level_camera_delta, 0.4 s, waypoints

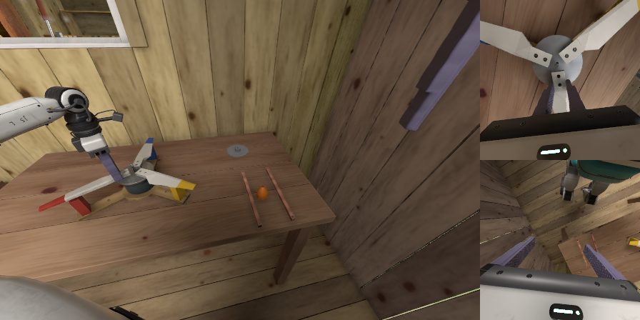R 281 81 166, 0 100 0, -94 0 35, 128. L -437 387 416, 0 100 0, 67 0 -74, 30. Base. Head 20 38. Camera 489, 0 61 79, 100 0 0

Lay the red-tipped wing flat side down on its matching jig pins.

L500506500500500500523 B500500500
